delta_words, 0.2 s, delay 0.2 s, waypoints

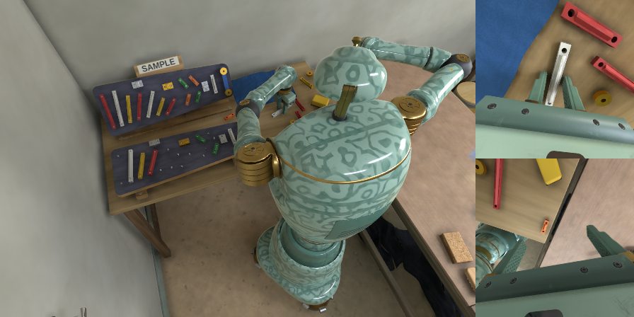R 435 945 937, -1 100 1, 60 0 80, 110. L 156 1106 991, 0 100 0, 61 0 -79, 30. Base. Camera 1120, -4 84 54, 100 5 0

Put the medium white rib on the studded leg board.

R right 0 ccw 1 tipleft 1 L right 1 tipaway 0 close 30 B500500500
